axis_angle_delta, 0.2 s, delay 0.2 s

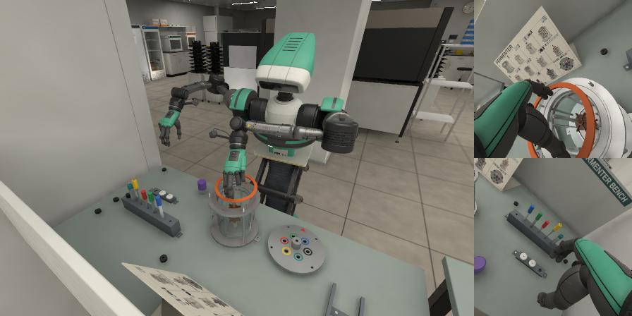R 340 -442 263, 1 -1 -100, 100 0 1, 66, tips 15 6 124, 24 87 125, 6 87 125, -10 40 66, -22 39 59. L 476 -48 219, -2 12 -99, -99 -17 0, 96, tips 10 16 121, 21 -103 125, 4 -103 127, -10 -40 66, -21 -39 60. Base. Camera 1022 244 703, -77 -39 -51, -45 89 -1

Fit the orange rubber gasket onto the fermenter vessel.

right position: 0.0 0.0 0.0; gripper: 6.6; thumb: 0.0 0.0 0.0; index: 0.0 0.0 0.0; middle: 0.0 0.0 0.0; ring: 0.0 0.1 0.0; little: 0.0 0.0 0.0
left position: 0.2 -0.4 -1.3; rotation: -0.23 -0.97 0.01 1.4; thumb: 0.1 1.6 -0.9; index: 0.0 -0.4 -0.1; middle: 0.0 -1.5 -0.3; ring: 0.0 0.0 0.0; little: 0.0 0.0 0.0
base: 0.0 0.0 0.0
